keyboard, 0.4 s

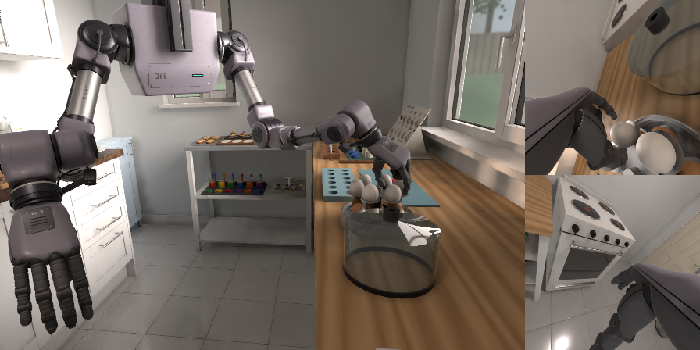R -293 290 418, 0 100 0, 60 0 -80, 96, tips 15 -12 123, 26 105 124, 5 106 125, -16 106 122, -40 102 103. L 352 285 854, 25 93 28, -70 -3 72, 33, tips 15 -13 124, 23 -80 126, 5 -44 74, -11 -40 66, -27 -38 59. Base. Camera 1276, -1 27 96, 100 4 0

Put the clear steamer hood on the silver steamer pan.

L> a17 r25 s42 k6 q1 j6 x10 thumb 1 -6 0 index 0 6 -1 ring 0 0 -1
